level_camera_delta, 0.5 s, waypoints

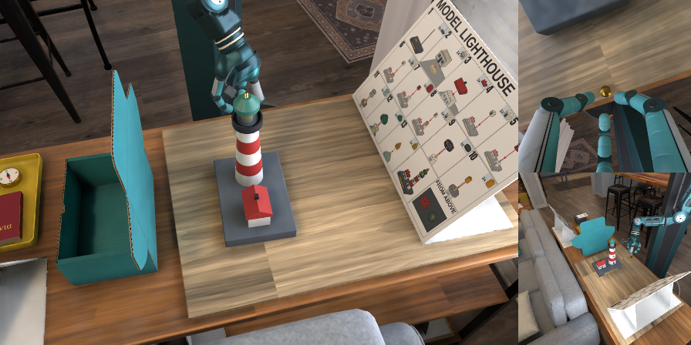R -48 718 736, 0 100 1, -79 0 61, 35, tips 0 -26 152, 22 13 152, -22 13 152. Base. Camera 792, 0 80 60, 100 1 0

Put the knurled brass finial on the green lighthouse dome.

R498546500499500500500t500500500i500500500m500500500 B500500500
